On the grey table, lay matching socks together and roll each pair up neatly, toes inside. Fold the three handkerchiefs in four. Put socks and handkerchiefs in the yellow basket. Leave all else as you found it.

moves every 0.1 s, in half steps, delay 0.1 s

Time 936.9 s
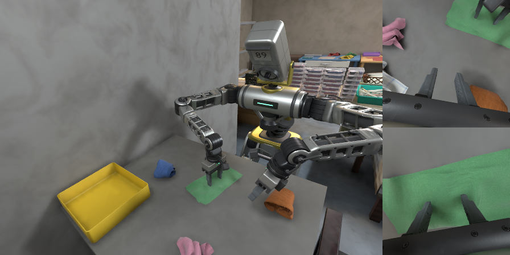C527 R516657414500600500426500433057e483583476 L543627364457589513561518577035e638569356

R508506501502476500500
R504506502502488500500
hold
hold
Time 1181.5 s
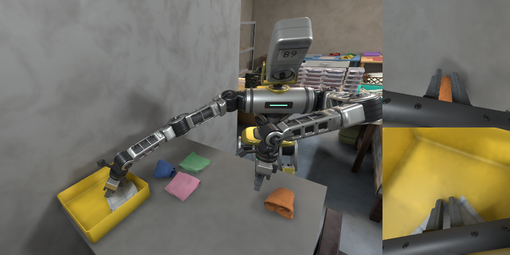C527 R392654402444583501501500600012e478598447 L551632377485599496532508595020e630563383

hold
hold
hold
hold
R500498502500500500527
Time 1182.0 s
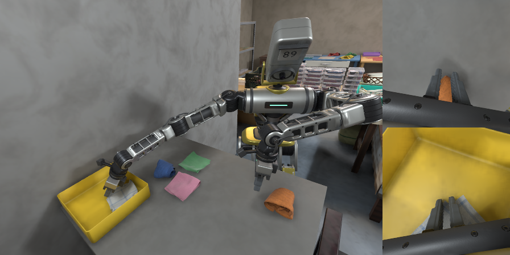C527 R392653401444583501501500600013e477597448 L551632377485599497532508595020e630563383

R501496506
R501496514498500502500
R500498516496502502500
R500498516
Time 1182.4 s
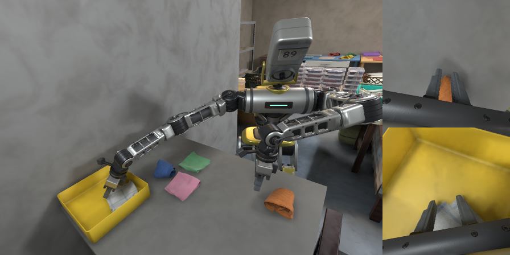C527 R392652403444583500501500600040e476598451 L551632377485599497532508595020e630563383

R501498510498502500500
R501502506
R500506502498500500500
R500508500
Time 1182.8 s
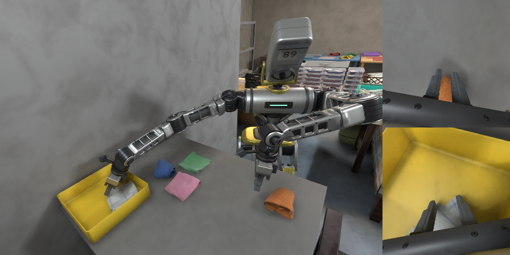C527 R392652405444583500503502600040e474598456 L551632377485599497532508595020e630563383

R500506502
R500504500
hold
hold
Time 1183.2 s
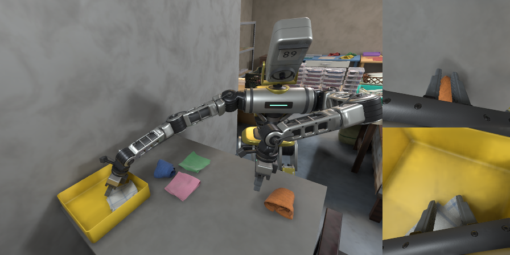C527 R392653405444583499502503600040e474598456 L551632377485599497532508595020e630563383

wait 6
R500504500
R500508500
R500512500
R500510500
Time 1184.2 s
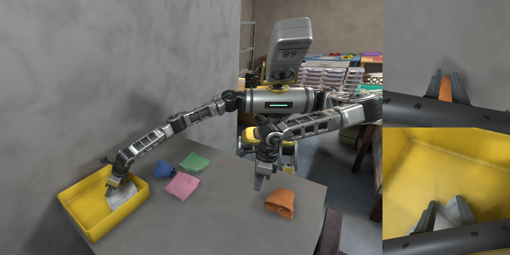C527 R392654405444583499502503600040e474599456 L551632377485599497532508595020e630563383

R500512502
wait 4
R500510500
hold
hold
R500512502
hold
hold
R500512500500500498493
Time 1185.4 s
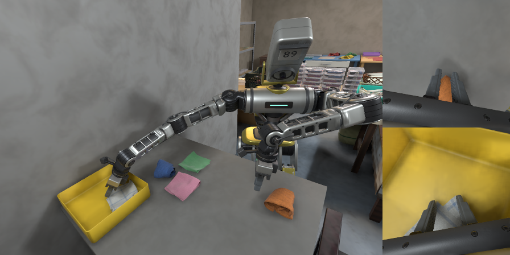C527 R392654405443582499502503600040e474599456 L551632377485599496532508595020e630563383

hold
R500510498
R501510494500500498493
R501510492498502498500
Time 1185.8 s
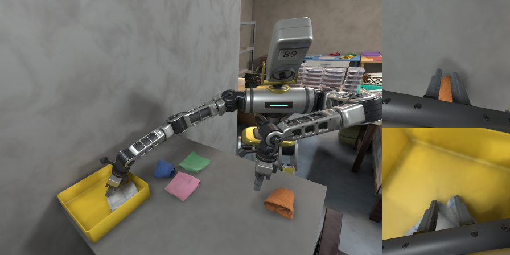C527 R392654405443582499502503600026e474599456 L551632377485599496532508595020e630563383

R503512492498502498493
R503512492
R503510492500500498493
R503512490
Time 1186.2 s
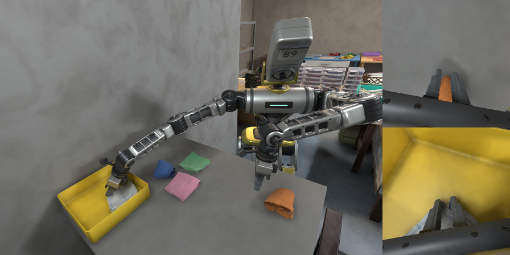C527 R393654403443582498503504600012e475599454 L551632377485599496532508595020e630563383

R501512492498500500500
R501512492
R501512494
hold
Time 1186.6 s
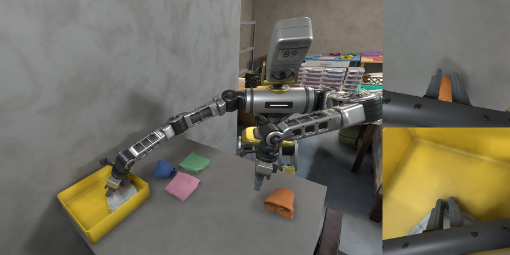C527 R393654402443582497503505600012e475599453 L551632377485599496532508595020e630563383

R502512496500498498503
R502512498
R502512500500500498497
hold
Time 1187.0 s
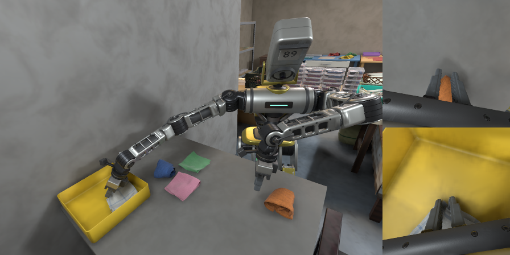C527 R393654402443582497503506600014e476599453 L551632377485599496532508595020e630563383

hold
hold
R498502500
R496500502
R496490502502500498503
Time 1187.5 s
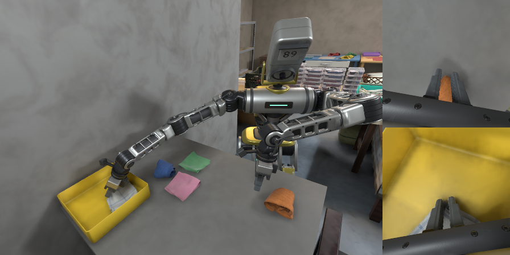C527 R393654401443582497503506600012e476599453 L551632377485599497532508595020e630563383

R496476502
R496468500502498498497
R500466500502494498500
R504466500502492500500
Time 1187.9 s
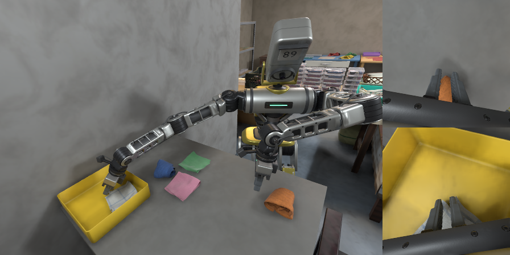C527 R392649402444583498502504600015e475597451 L551632377485599497532508595020e630563383

R508468501502492500500
R510470499504494498500
R512470499504494498500
R512472499502492498500
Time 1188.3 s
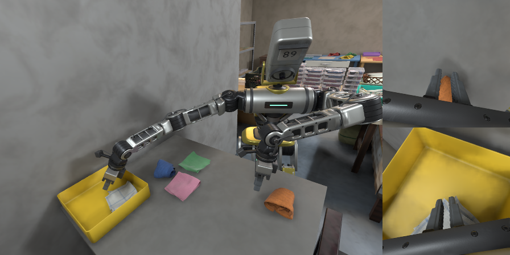C527 R394642401445583496496502600012e474595456 L551632377485599497532508595020e630563383

R514478501502492498500
R516480500500494498500
R516478498500494498500
R518478500500494498503
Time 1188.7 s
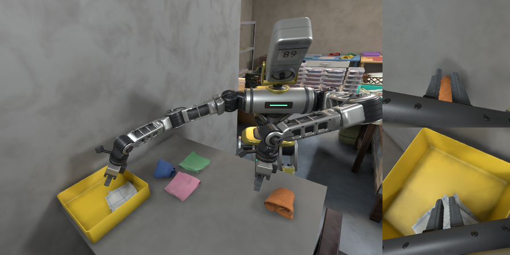C527 R397637401446584494491501600012e472593460 L551632377485599497532508595020e630563383

R520478498500494498500
R520480500502494498500
R522482498502494498500
R524482498500494498500
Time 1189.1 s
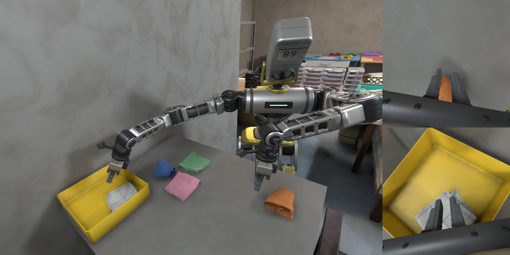C527 R401632401447585493486500599015e471592464 L551632377485599497532508595020e630563383

R524482500500494498500
R526482501500494498500
R528482499500494498500
R530484497502494498500
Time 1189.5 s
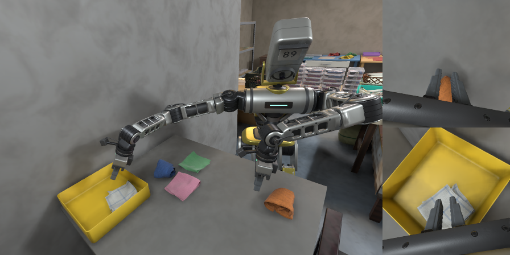C527 R407628401449585490482500598015e470590468 L551632377485599497532508595020e630563383

R532486499502494498500
R534488499500494498500
R534486499500494498500
R534488497500494496500
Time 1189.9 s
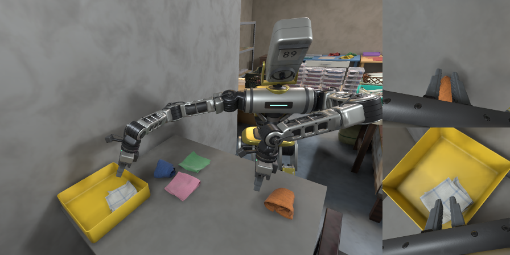C527 R414625401450586489477500597015e470589472 L551632377485599497532508595020e630563383

R536490498500494496500
R538492500502494498500
R538494498
R528496499500496498500
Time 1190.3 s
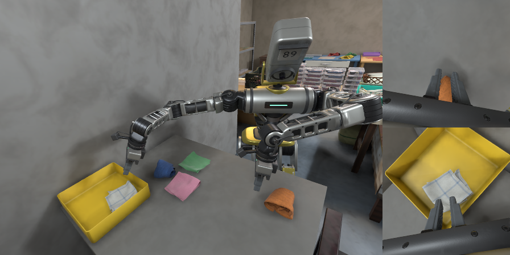C527 R422623401452587487473499596015e469588475 L551632377485599497532508595020e630563383

R518498500
hold
hold
R500500500
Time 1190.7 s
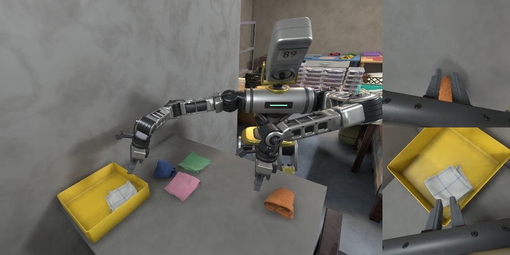C527 R425622400453587487472499596015e469587476 L551632377485599497532508595020e630563383

hold
R500500500500500500517
R504500500500496500500
R510498501502492500500
R520496502502484500500
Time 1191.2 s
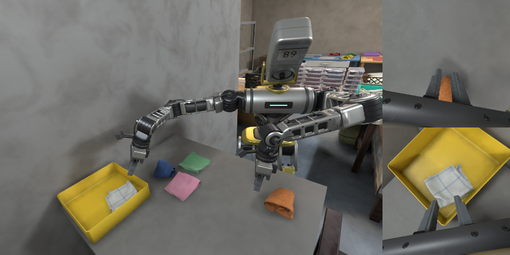C527 R426622401453587486470499595032e469587477 L551632377485599497532508595020e630563383

R528496503502476500500
R532496503502474500500
R532496503504474500500
R532498503504472500500
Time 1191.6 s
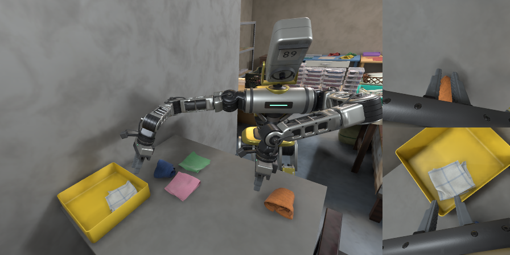C527 R432621401456587480454497589032e469585482 L551632377485599497532508595020e630563383

R532498503504472500500
R532498505504474500500
R532500505502474500500
R532500505502474498500
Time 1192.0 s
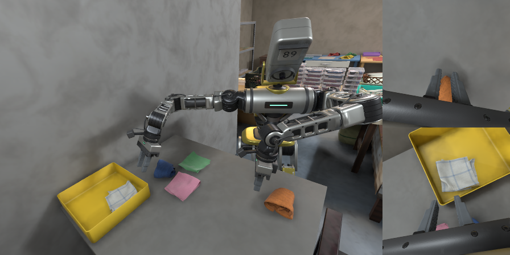C527 R438621402459588475439495579032e470581487 L551632377485599497532508595020e630563383

R532498505504474498500
R532498505504472500500
R531500507504472500500
R531500507502474500500
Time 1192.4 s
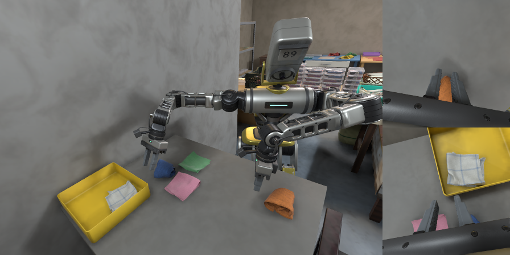C527 R445621403465588469425493566032e471578492 L551632377485599497532508595020e630563383

R532500505502474500500
R529500507504474500500
R529500507504474500500
R529502509502474502500e506494521
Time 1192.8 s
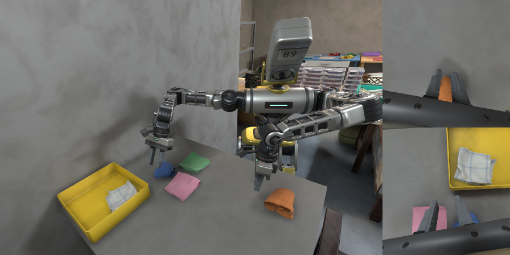C527 R452621405472589464412491547032e472575496 L551632377485599497532508595020e630563383

R529502509502474504500
R531500509501474506500
R531502509503474506500
R531504509501474508500
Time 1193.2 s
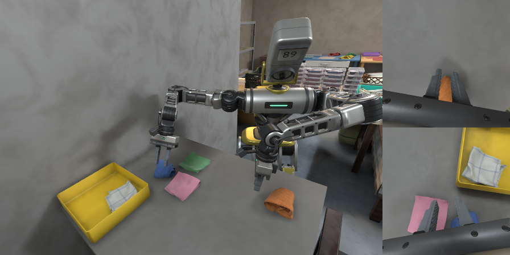C527 R459621407476589460405487529032e473573500 L551632377485599497532508595020e630563383

R531504509501476508500
R533506511501476508500
R533508511501474508500
R531508511501474508500
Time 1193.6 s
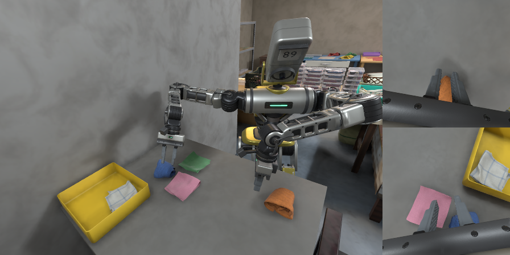C527 R465622408478588458403482513032e475571504 L551632377485599497532508595020e630563383

R531508511501474508500
R531510511501474508500
R531510513501476508500
R531510513501476508500
